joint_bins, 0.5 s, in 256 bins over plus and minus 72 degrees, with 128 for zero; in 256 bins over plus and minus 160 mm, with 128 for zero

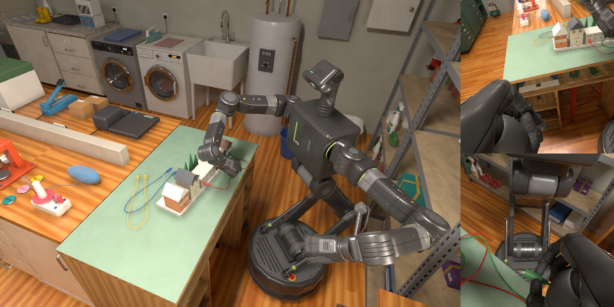R joints 101 12 -109 74 -46 101 92, 393 -74 986, -8 -41 -91, -91 41 -10, 0, tips 18 36 106, 19 56 108, 6 45 62, -10 43 56, -22 41 51. L joints 94 95 -70 89 127 -90 -21, 332 470 1131, -21 -35 -91, -86 50 0, 0, tips 21 -44 80, 18 -47 124, 6 -44 74, -10 -41 67, -22 -39 60. Torso joints 308. Base. Camera 736 817 1865, -28 -73 -63, -94 34 2

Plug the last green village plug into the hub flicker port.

129 118 124 134 97 131 85 0 128 128 128 128 128 128 128 128 128 128 128 128 128 128 128 128 128 128 128 128 128 128 0 128 128 128 128 128 128 128 128 128 128 128 128 128 128 128 128 128 128 128
